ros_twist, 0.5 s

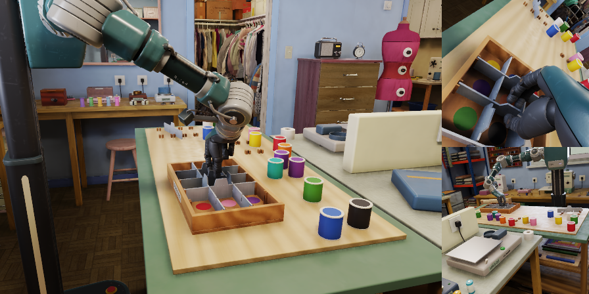R 362 -440 65, 2 6 -100, 16 98 6, 15, tips 15 32 124, 24 62 125, 6 62 125, -10 40 62, -22 40 56. Base. Camera 45 -1166 369, 40 87 -29, 91 -41 1

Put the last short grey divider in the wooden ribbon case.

twist: {linear: {x: 0.002, y: 0.004, z: 0.041}, angular: {x: 0.00, y: 0.00, z: -0.04}}
gripper: {position: 0.015}
thumb: {thumb_x: 0.000, thumb_y: 0.000, thumb_z: 0.000}
index: {index_x: 0.000, index_y: 0.000, index_z: 0.000}
middle: {middle_x: 0.000, middle_y: 0.000, middle_z: 0.000}
ring: {ring_x: 0.000, ring_y: -0.001, ring_z: 0.003}
little: {little_x: -0.001, little_y: 0.000, little_z: 0.005}
cmd_vel: {linear: {x: 0.000, y: 0.000}, angular: {z: 0.000}}
